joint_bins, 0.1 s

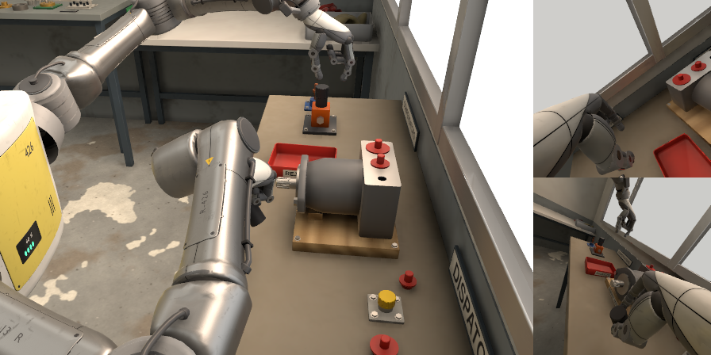R joints 78 51 -54 122 -113 62 -127, 499 31 107, 6 28 -96, 74 63 23, 12, tips 15 30 134, 16 70 135, 7 49 68, -11 47 60. L joints 94 82 -74 99 91 -66 31, 698 383 225, 0 -1 -100, -99 17 0, 24, tips 14 -23 134, 16 -79 135, 7 -47 80, -11 -43 71. Torso joints 569. Base. Camera 506 -654 595, 3 85 -53, 100 -4 -1

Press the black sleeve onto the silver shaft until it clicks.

135 122 124 127 124 133 122 0 128 128 128 128 128 128 128 128 128 128 128 128 128 128 128 128 128 128 128 59 128 128 128 128 128 128 128 128 128 128 128 128 128 128 128 128
